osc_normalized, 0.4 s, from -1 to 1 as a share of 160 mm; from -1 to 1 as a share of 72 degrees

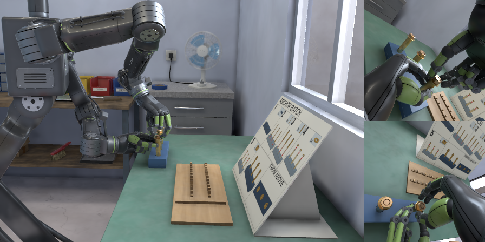R 399 -130 115, -1 -1 -100, 79 -61 0, 25, tips 15 27 124, 24 67 126, 7 66 125, -10 40 66, -21 39 60. L 394 -127 78, 89 -43 -14, -44 -90 0, 11, tips 15 -32 124, 23 -58 126, 7 -58 125, -10 -43 56, -22 -42 51. Base. Camera 186 -1312 441, 24 94 -23, 97 -24 2

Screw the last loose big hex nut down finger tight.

[0.001, -0.007, 0.000, 0.000, 0.000, 0.000, 0.98, 0.001, 0.016, 0.000, 0.001, -0.044, 0.001, 0.000, -0.035, 0.001, 0.000, 0.000, 0.000, 0.000, 0.000, 0.000, -0.001, -0.003, -0.003, 0.000, 0.000, 0.000, 1.00, 0.003, -0.007, -0.003, 0.000, 0.000, 0.000, 0.000, 0.000, 0.000, 0.000, 0.000, 0.000, 0.000, 0.000, 0.000, 0.000, 0.000, 0.000]
